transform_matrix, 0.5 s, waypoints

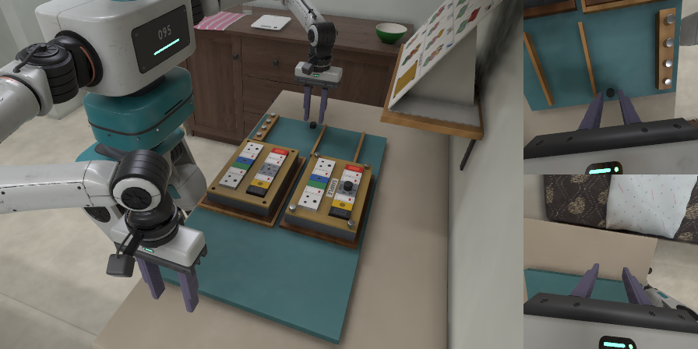R 409 -427 100, 0 0 -100, -100 -3 0, 56. L 436 299 54, 0 0 -100, -100 -3 0, 35. Base. Camera 683 -689 658, -30 71 -64, 92 39 0
right matrix: 0.029 -1.000 0.004 0.409 -1.000 -0.029 0.002 -0.427 -0.002 -0.004 -1.000 0.100; gripper: 0.056
left matrix: 0.031 -1.000 -0.001 0.436 -1.000 -0.031 0.004 0.299 -0.004 0.001 -1.000 0.054; gripper: 0.035
base: 0.000 0.000 0.000

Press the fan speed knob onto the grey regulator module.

left matrix: 0.032 -0.999 0.001 0.436 -0.999 -0.032 0.004 0.298 -0.004 -0.001 -1.000 0.034
